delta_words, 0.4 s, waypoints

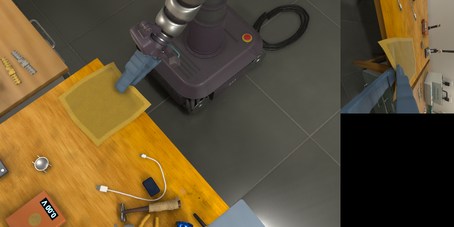R -152 1014 516, -61 61 -51, -47 -79 -40, 2. Camera 1773, -1 92 39, 100 1 0

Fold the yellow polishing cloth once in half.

R left 12 up 34 near 10 tipaway 9 ccw 1 tipright 10 close 2
